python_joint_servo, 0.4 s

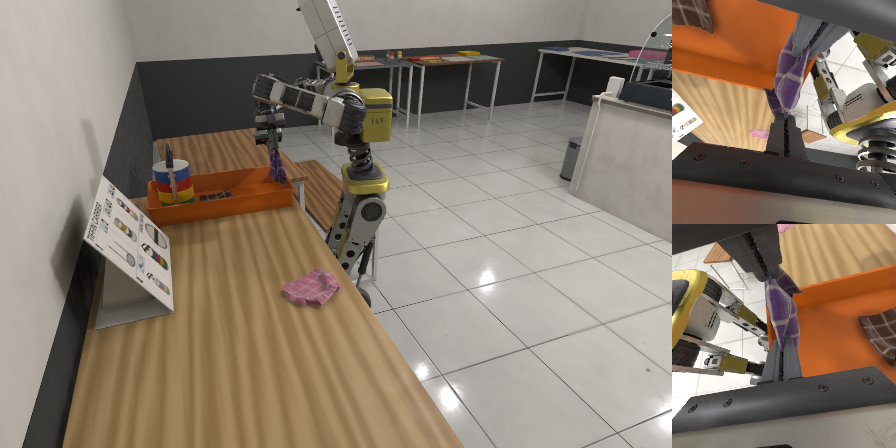R joints 69 68 -88 118 123 -55 -73, 323 -130 163, -19 74 -65, 97 24 -1, 3. L joints 106 -19 -106 75 119 -105 13, 310 -63 227, -15 52 -84, -97 -25 2, 3. Torso joints 451. Base. Camera 247 1592 760, -9 -87 -48, -99 11 0
right.servo_j([1.210, 1.186, -1.529, 2.058, 2.149, -0.965, -1.266])
right.gripper.move(0.003)
left.servo_j([1.855, -0.329, -1.857, 1.311, 2.082, -1.838, 0.218])
left.gripper.move(0.003)
torso.move(0.451)
base.move(0.000, 0.000, 0.000)

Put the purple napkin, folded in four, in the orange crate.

right.servo_j([1.196, 1.134, -1.544, 1.996, 2.130, -1.002, -1.268])
right.gripper.move(0.004)
left.servo_j([1.794, -0.298, -1.879, 1.313, 2.059, -1.790, 0.206])
left.gripper.move(0.004)
